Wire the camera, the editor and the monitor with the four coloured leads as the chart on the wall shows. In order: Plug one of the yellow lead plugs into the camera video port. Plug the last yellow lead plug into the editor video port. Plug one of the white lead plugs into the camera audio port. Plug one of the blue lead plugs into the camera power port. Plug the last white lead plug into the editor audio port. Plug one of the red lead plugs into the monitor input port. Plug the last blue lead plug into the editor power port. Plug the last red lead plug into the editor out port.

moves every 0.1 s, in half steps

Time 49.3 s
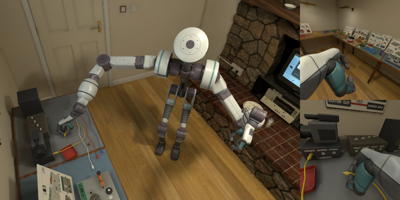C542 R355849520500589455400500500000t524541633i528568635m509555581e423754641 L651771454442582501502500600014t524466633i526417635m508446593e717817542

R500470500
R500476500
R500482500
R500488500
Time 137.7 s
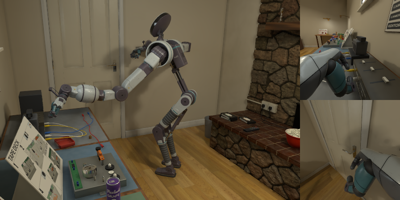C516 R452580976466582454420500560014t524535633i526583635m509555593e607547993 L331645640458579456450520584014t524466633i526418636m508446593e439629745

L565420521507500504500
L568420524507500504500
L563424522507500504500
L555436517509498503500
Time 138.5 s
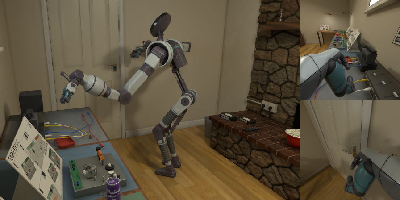C516 R452580976466582454420500560014t524535633i526583635m509555593e607547993 L351621647454581462450511586014t524466633i526418636m508446593e444637750

L500500500
hold
hold
hold
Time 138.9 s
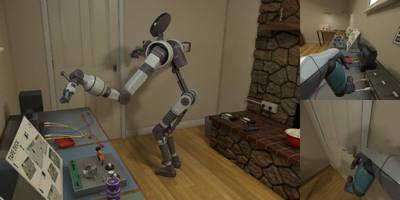C516 R452580976466582454420500560014t524535633i526583635m509555593e607547993 L351621647454581463450511586014t524466633i526418636m508446593e444637750

L504504504500506500500
L509508511500514500500
L514514520500524500500
L519518524501530501500
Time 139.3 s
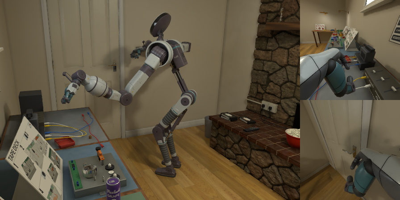C516 R452580976466582454420500560014t524535633i526583635m509555593e607547993 L352623649451581467457511590014t524466633i526418636m508446593e448640751

L520522528503536500500e557542499
L523524531504538501500e561542498
L525522532504540501500
L523524534503540503500
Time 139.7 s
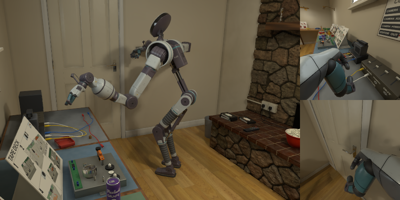C516 R452580976465582454420500560014t524535633i526583635m509555593e607547993 L356627656444581482481509598014t524466633i526418636m508446593e459648751

L523524534503540500500
L523526534503540500500
L523524534503540500500
L525528535504540501500
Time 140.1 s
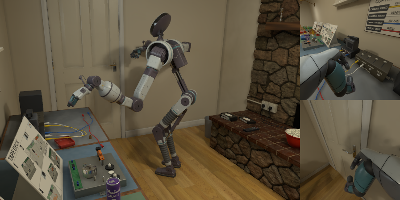C516 R452580976465582454420500560014t524535633i526583635m509555593e607547993 L360631663442581496505508600014t524466633i526418636m508446593e471654750

L525526535506540500500
L522526535504540499500e562514473
L522524535503540500500
L522526535503540500500
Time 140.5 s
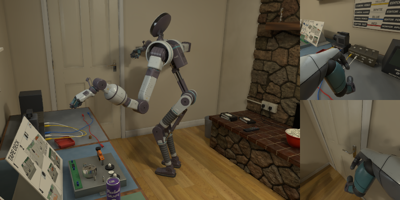C516 R452580976465582454420500560014t524535633i526583635m509555593e607547993 L365637672444582515534506594014t524466633i526418636m508446593e483657745

L522526535504540499500
L520526534504542499500
L520526534504542499500
L520528534504540499500
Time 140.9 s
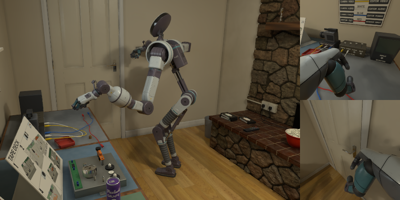C516 R452580976465582454420500560014t524535633i526583635m509555593e607547993 L370642679452582531559504581014t524466633i526418636m508446593e493658740

L519526535504540499500
L519524535504540499500
L519524535504540499500
L518524531503540497500
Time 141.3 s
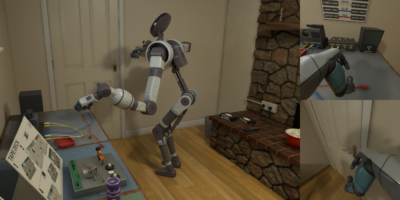C516 R452580976465582454420500560014t524535633i526583635m509555593e607547993 L374647687463582543578502562014t524466633i526418636m508446593e499657735

L515522528503536497500
L512518525503530497500
L509514520503522497500
L504508513501516499500
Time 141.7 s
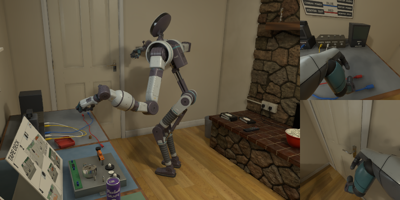C516 R452580976465582454420500560014t524535633i526583635m509555593e607547993 L377651693474582551590500545014t524466633i526418636m508446593e502655730

L503504506
L501504501501504501500
hold
hold
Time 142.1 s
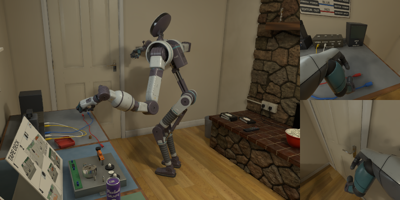C516 R452580976465582454420500560014t524535633i526583635m509555593e607547993 L378652693476582552591500541014t524466633i526418636m508446593e502655729

hold
L490510513
L478522526499498499500
L468536539
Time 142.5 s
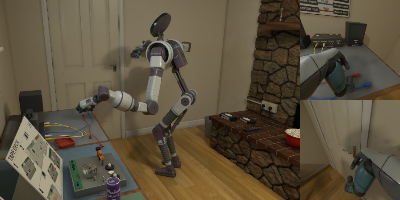C516 R452580976465582454420500560014t524535633i526583635m509555593e607547993 L377653695476582553591500541014t524466633i526418636m508446593e501656731

L464538540500496500500
L472540532e488514533
L483538520
L493532507
